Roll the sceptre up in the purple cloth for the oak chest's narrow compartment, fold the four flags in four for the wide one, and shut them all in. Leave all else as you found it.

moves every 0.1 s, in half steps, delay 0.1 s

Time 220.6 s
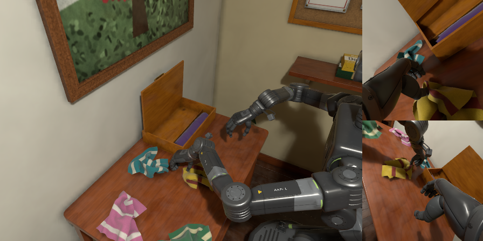C538 R570712490492600499401491488054t515513624i521581625m504582625r488582622l472584609e655687545 L504739461500600500588500453037t515479625i521427625m504428625r488427621l472425609e547681373

R497500488500504500500t500505500i500497500m500497500r500497500l500497500 L500482494
R489504475500510498500t500506500i500495500m500495500r500495500l500495500 L499462490
R482506463500516498500 L497440484
R477508452500520496500t500504500i500495500m500495500r500495500l500496500 L497426478e493462478
R475510448500522496500t501504500i500498500m500499500 L496424466502500498500e494460466
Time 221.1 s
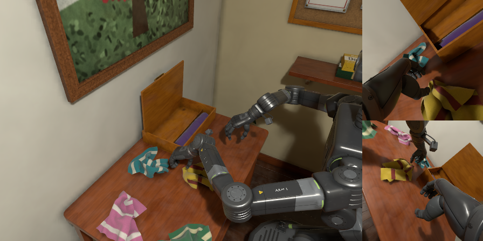C538 R567714485493600500400493496044t515518624i521577625m504577625r488577622l472579609e649688542 L503730459500600500588500453037t515479625i521427625m504428625r488427621l472425609e546678371

R475512448500522496500t501514498i499492499m500497500l500498500 L497430456506500496500
R475516448500522496500t500501500i500498500m500499500 L496444440510500495500
R475514448500520498500t500497500i499500500e441510454 L498456428515500491500
R477516449500520498500i500503500e447508453 L499466420519500489500
R477516450500520498500 L499466420519500489500
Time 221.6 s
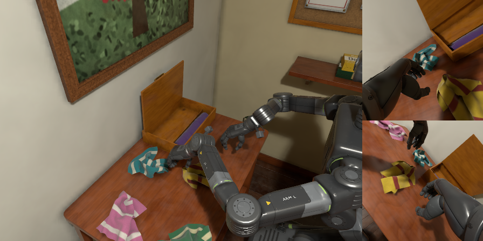C538 R560718472496600500401496516037t515522624i521573625m504574625r488575622l472577609e633692531 L502715444505599509588500453037t515479625i521427625m504428625r488427621l472425609e547671355

R477518449500520498500 L497466420517500491500
R477520450500520500500 L499468424517500491500
R477518452500520500500 L499466424519500489500
R479518453500520498500 L499466424519500489500
R479516453498520498500 L499466424517500491500
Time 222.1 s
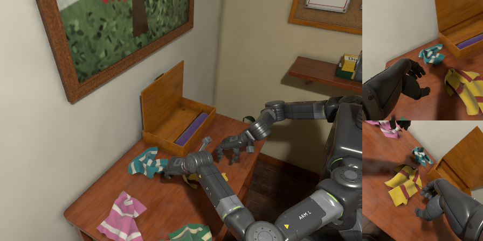C538 R554723458498600501406498534040t515520624i521574625m504574625r488575622l472577609e620696516 L501707424513596526588500453037t515479625i521427625m504428625r488427621l472425609e555669333

R479518453498518498500 L499468424517500491500
R482514461500516500500 L500472438514500493500
R488508471500512500500e478496465 L501480456510500495500
R495502488 L501488478504500496500
hold
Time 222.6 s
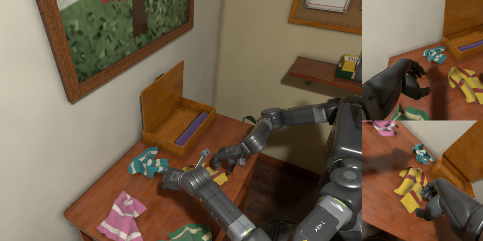C538 R549727448500600500412500547040t515519624i521574625m504574625r488575622l472577609e613697502 L501700408519591538588501453037t515479625i521427625m504428625r488427621l472425609e564667320

hold
hold
hold
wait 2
R504498502 L504498502
hold
